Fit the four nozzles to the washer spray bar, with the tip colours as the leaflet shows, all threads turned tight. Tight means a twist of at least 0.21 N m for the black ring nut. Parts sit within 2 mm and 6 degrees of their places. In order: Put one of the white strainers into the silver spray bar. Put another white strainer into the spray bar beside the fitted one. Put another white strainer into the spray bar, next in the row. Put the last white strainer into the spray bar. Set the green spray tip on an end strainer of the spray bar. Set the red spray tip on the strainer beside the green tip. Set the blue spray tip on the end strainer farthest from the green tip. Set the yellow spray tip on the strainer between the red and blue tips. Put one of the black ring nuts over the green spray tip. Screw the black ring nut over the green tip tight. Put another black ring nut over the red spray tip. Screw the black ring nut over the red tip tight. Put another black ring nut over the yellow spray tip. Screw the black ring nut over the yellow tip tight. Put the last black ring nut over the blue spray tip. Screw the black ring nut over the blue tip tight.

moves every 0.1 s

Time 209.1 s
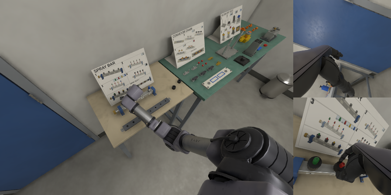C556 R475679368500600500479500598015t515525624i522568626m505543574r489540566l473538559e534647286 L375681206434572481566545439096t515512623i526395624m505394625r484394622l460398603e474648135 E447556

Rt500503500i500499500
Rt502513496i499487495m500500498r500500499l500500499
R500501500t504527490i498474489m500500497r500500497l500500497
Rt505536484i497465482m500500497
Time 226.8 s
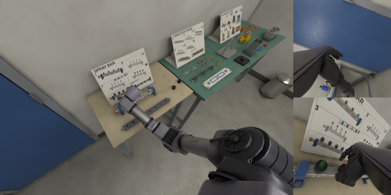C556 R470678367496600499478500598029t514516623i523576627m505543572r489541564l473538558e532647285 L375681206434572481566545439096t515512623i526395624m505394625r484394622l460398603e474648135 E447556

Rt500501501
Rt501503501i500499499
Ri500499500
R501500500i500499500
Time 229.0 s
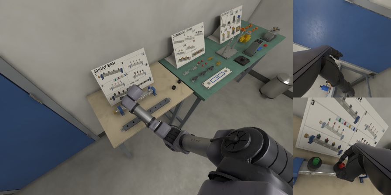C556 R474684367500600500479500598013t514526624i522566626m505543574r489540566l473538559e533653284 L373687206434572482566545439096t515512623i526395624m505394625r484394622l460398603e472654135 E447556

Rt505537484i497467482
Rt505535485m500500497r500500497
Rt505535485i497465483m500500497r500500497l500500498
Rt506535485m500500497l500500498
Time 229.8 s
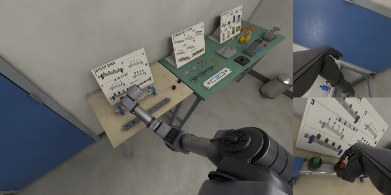C556 R474679368500600500479500598011t513528624i522565625m505543567r489540559l473538554e534647285 L375681206434572481566545439096t515512623i526395624m505394625r484394622l460398603e474648135 E447556

R501500500500503500500
R501500500500507500500
R501500500500508500500m500501498r500501499l500501499
R501500500500508500500
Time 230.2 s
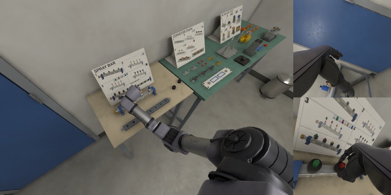C556 R474684367499600500489500599011t512529624i522565625m505544564r488542556l472539552e532653284 L373686206433572482565545439096t515512623i526395624m505394625r484394622l460398603e472654135 E447556

R502500501500508499500t509535485r500501499l500501499
R502500501500508499500
hold
R502500500500502500500
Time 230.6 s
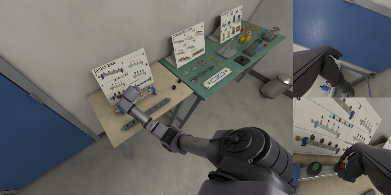C556 R474684367500600500497500600011t510528623i522565625m505544563r488543556l472540551e529652284 L373686206433572482565545439096t515512623i526395624m505394625r484394622l460398603e472654135 E447556

Rt511536484m500501499
hold
hold
R503500501500503499500t512536484i497466482
R503500501500505499500
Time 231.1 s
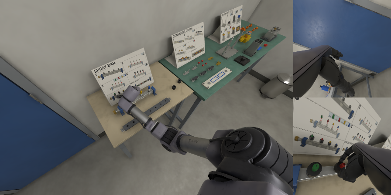C556 R474684367500600500499500600011t510529623i522565625m505545562r488543556l472540551e529652283 L373686206433572482566545439096t515512623i526395624m505394625r484394622l460398603e472654135 E447556

R502500500500505500500
hold
Rt514536484
hold
R501500500500500500500
hold
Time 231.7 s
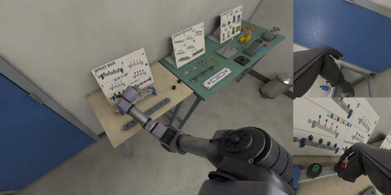C556 R473684367499600500501500600011t510528623i522565625m505545562r488543556l472540551e528652283 L373686206434572482566545439096t515512623i526395624m505394625r484394622l460398603e472654135 E447556

hold
hold
R500500500500500500500
Rt515536484
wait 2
Rt514535485i497467483
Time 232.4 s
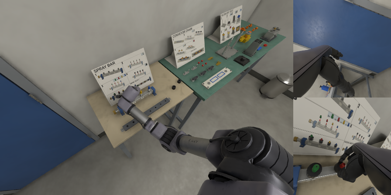C556 R474679368499600500500500600012t511528624i522565625m505545562r488543556l472540551e529646284 L375681206434572481566545439096t515512623i526395624m505394625r484394622l460398603e474648135 E447556

Rt508518495i499483494
Rt500499500i500499500
Ri500501500
hold
Rt501500500i500501500
Rt501499500i500501500
Rt502495500i501505500m500500501r500500501l500500501
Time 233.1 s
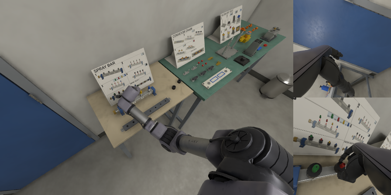C556 R474679368499600500501500600016t510526624i522568626m505545562r488543556l472540551e529646284 L375681206434572481566545439096t515512623i526395624m505394625r484394622l460398603e474648135 E447556

Rt504492500i501507500m500499505r500499505l500499504
Rt504494500m500499506r500497506l501498505
Rt503498500i500502500m500500506r500497507l501498506
Ri500499500m500500506r500499505
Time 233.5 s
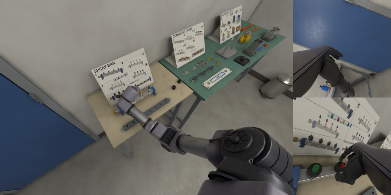C556 R474679368499600500501500600025t515519624i523574626m505545569r489539563l473538557e529646284 L375681206434572481566545439096t515512623i526395624m505394625r484394622l460398603e474648135 E447556

Rm500499505r500500504l500500503
Rm500499504
hold
Rt500499501i500501500
R501496500500501499500t500498501i500503500m500500501
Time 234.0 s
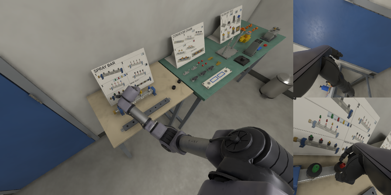C556 R474679368499600500501500600024t515520624i523573626m505544574r489540566l473538559e529646284 L375681206434572481566545439096t515512623i526395624m505394625r484394622l460398603e474648135 E447556

R503490501
R508480503500501500500
R516471506500501500500
R528471512500502500500
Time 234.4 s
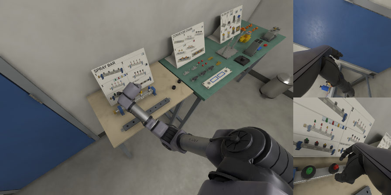C556 R476673369499600500502500600027t515518625i523576626m505543574r489540566l473538559e531645287 L375681206434572481566545439096t515512623i526395624m505394625r484394622l460398603e474648135 E447556

R539480517500502500500
R548489519499503499500
R551495520499503499500
R550498521500502500500
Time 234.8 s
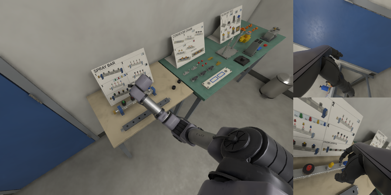C556 R494665376500600500506500600027t515518625i523576626m505543574r489540566l473538559e547645296 L375681206434573482566545439096t515512623i526395624m505394625r484394622l460398603e474648135 E447556

R550500521500502500500
R551500520500503500500
R551500521500503500500
R549500521500502500500
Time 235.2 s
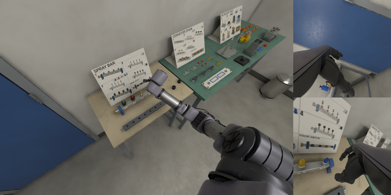C556 R518665386500600500510500600027t515518625i523576626m505543574r489540566l473538559e573638305 L375681206434573482566545439096t515512623i526395624m505394625r484394622l460398603e474648135 E447556

R550501521500503500500
R549506519500503500500
R548514519500502500500
R542523517500502500500
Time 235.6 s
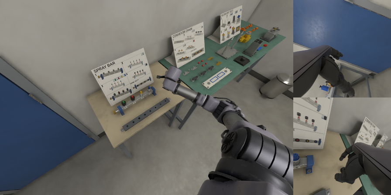C556 R539668395500600500513500599027t515518625i523576626m505543574r489540566l473538559e595623312 L375681206434573482566545439096t515512623i526395624m505394625r484394622l460398603e474648135 E447556

R536532515500503500500
R526534511
R518532507
R512524504501501500500
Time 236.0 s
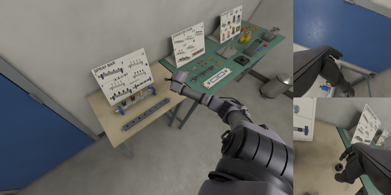C556 R551681400500600499516501599027t515518625i523576626m505543574r489540566l473538559e598623310 L375681206434572481566545439096t515512623i526395624m505394625r484394622l460398603e474648135 E447556

R506516502
R503508501
R501504501
hold
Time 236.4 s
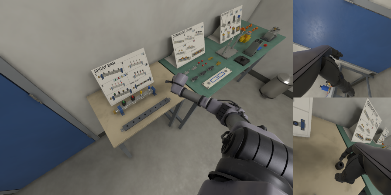C556 R553686400500600500517500599027t515518625i523576626m505543574r489540566l473538559e596625309 L375681206434572481566545439096t515512623i526395624m505394625r484394622l460398603e474648135 E447556

hold
hold
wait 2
R502503502
R505506505
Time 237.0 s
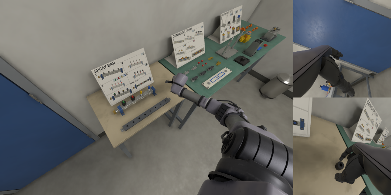C556 R554687401500600500517500599027t515518625i523576626m505543574r489540566l473538559e596626309 L375681206434572481566545439096t515512623i526395624m505394625r484394622l460398603e474648135 E447556

R508510508
R510514511
R508516509
R506515506
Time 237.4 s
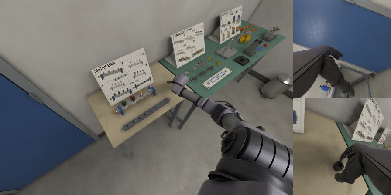C556 R557693405500600500517500599027t515518625i523576626m505543574r489540566l473538559e592628309 L375681206434572481566545439096t515512623i526395624m505394625r484394622l460398603e474648135 E447556

R503510504
R502507502
hold
R500501500500500500500
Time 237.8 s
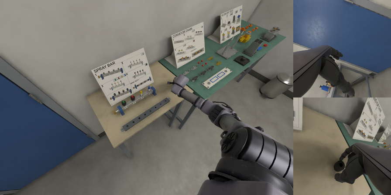C556 R558695406500600500517500599027t515518625i523576626m505543574r489540566l473538559e590629309 L375681206434572481566545439096t515512623i526395624m505394625r484394622l460398603e474648135 E447556

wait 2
Rt500503500i500498500
Rt500507500i499495500
hold
Rt500506500i499495500
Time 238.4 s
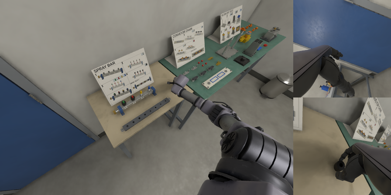C556 R558695406500600500517500599018t515524625i523571626m505543574r489540566l473538559e589629309 L375681206434572481566545439096t515512623i526395624m505394625r484394622l460398603e474648135 E447556

Rt500505500i499495500
Rt500505500i499495500
Rt500505500i499495500
Rt501505499i500495499m500500499
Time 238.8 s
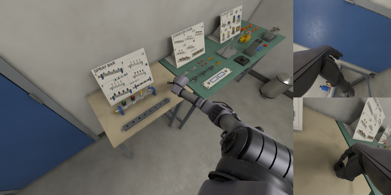C556 R558695406500600500517500599014t514527625i522568626m505543574r489540566l473538559e590629309 L375681206434572481566545439096t515512623i526395624m505394625r484394622l460398603e474648135 E447556

Rt501510497i499490497m500500497r500501498l500500498
Rt502515495i499486495r500500497
R500499500m500500497l500500497
R500493500t503516496i499486496m500500497r500500497
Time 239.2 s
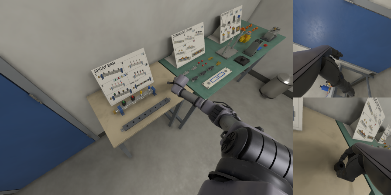C556 R558695406500600500517500599012t514528624i522567625m505544571r489540563l473538557e590629309 L375681206434572481566545439096t515512623i526395624m505394625r484394622l460398603e474648135 E447556

R500484500500498500500m500500497r500500497l500500498
R497470500500488500500m500500497l500500498
R493458499500475500500i499485495m500500497r500500497l500500498
R487451498500465500500
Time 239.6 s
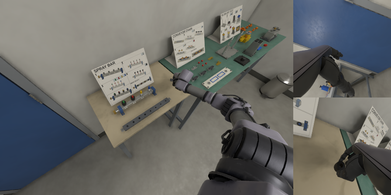C556 R557684406500600501499499600012t514529624i522567626m505544567r489540560l473538555e600619312 L375681206434572482566545439096t515512623i526395624m505394625r484394622l460398603e474648135 E447556

R479450495499460500500m500500497r500501497l500501498
R465461491499459501500
R454471489499458501500
R451484488499460501500t504515496i499485496m500501498r500501499l500501498
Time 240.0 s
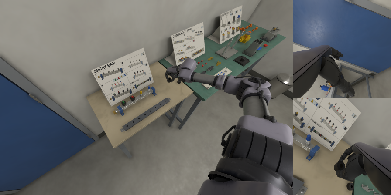C556 R544667402501600500443500582012t514528624i522567625m505544565r488541557l473539553e607596321 L375681206434573482566545439096t515512623i526395624m505394625r484394622l460398603e474648135 E447556

R450492487499461500500
R448496487499460500500
R445496487500459501500
R444497487500458501500
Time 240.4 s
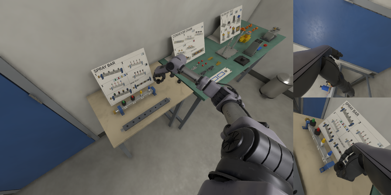C556 R518664396500600500404500529012t514528624i522567626m505545563r488542556l472540551e590613323 L375681206434572481566545439096t515512623i526395624m505394625r484394622l460398603e474648136 E447556

R443497487500457500500
R445499488500459500500
R447500488500460499500
R453502488500466499500
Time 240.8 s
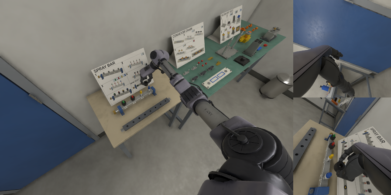C556 R495664390499600500405499469012t514528624i522567626m505545563r488542556l472540551e554618327 L375681206433572481566545439096t515512623i526395624m505394625r484394622l460398603e474648136 E447556

R461503490500476499500
R475505493500487499500
R485504496
R494503499
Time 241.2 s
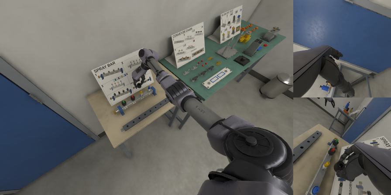C556 R485671387500600499411499454012t514528624i522567626m505545563r488542556l472540551e534617327 L374687206434572482566545439096t515512623i526395624m505394625r484394622l460398603e472654135 E447556

R498501500
R499500500
hold
hold
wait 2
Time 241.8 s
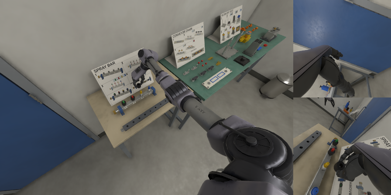C556 R485666388500600500411500454012t514528624i522567626m505545563r488542556l472540551e534611328 L375681206434572481566545439096t515512623i526395624m505394625r484394622l460398603e474648135 E447556

R503501495
R506501488
R509502483
R509503483
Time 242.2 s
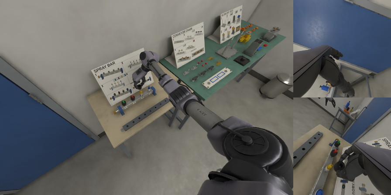C556 R486666384500600500411500454012t514528624i522567626m505545563r488542556l472540551e541618326 L375681206434573481566545439096t515512623i526395624m505394625r484394622l460398603e474648135 E447556

R506504487
R503505493
R501507497
R500509500
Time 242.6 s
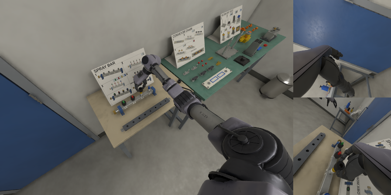C556 R488668380500600500411500454012t514528624i522567626m505545563r488542556l472540551e546622323 L375681206434572481566545439096t515512623i526395624m505394625r484394622l460398603e474648135 E447556

R500511500
R500511500
R500511500
R500511500
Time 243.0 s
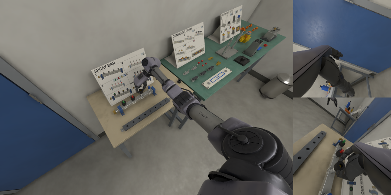C556 R489673380500600499411500454012t514528624i522567626m505545563r488542556l472540551e545623323 L375681206434572481566545439096t515512623i526395624m505394625r484394622l460398603e474648135 E447556

R500510500
R500510500
R500508500
R500506500
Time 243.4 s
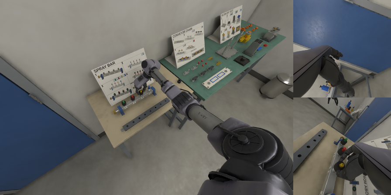C556 R489677380500600500411500454012t514528624i522567626m505545563r488542556l472540551e544623322 L375681206434572481566545439096t515512623i526395624m505394625r484394622l460398603e474648135 E447556

hold
hold
hold
R500501500501512500500
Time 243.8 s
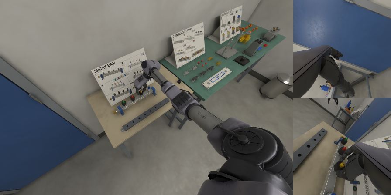C556 R488683379500600500410500456013t514528625i522567626m505545563r488542556l472540551e543629321 L373687206434572482566545439096t515512623i526395624m505394625r484394622l460398603e472654135 E447556

R500501500501527500500
R501501500501541500500
R501501500500551500500
R501501500500556501500
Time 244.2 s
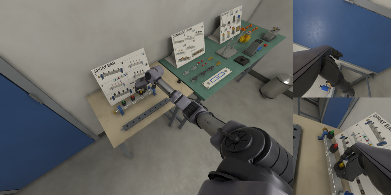C556 R489678380501600500402501517012t514528624i522567626m505545563r488542556l472540551e559633314 L375681206434573482566545439096t515512623i526395624m505394625r484394622l460398603e474648135 E447556

R501501500501556501500
R501501499501557501500
R501501499501557500500
R501501500501557500500
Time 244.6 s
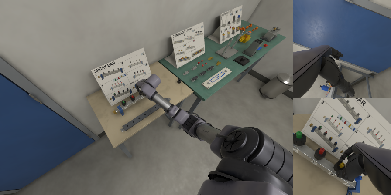C556 R490678379500600499447500585013t514528624i522566626m505545563r488542556l472540551e558643301 L375681206434572481566545439096t515512623i526395624m505394625r484394622l460398603e474648135 E447556

R501501500501557500500
R501501499501556499500
R500501499500557499500
R500501499500557499500
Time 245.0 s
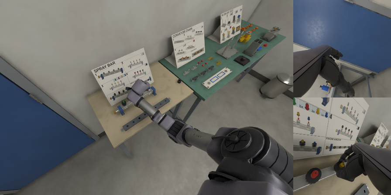C556 R490678379498600500516501599013t514527625i522566625m505545563r488542556l472540551e539645294 L375681206434572481566545439096t515512623i526395624m505394625r484394622l460398603e474648136 E447556

R500501499500558498500
R500501499500557498500
R500501499500555499500t505516496r500501499l500501500
R501500499500549499500
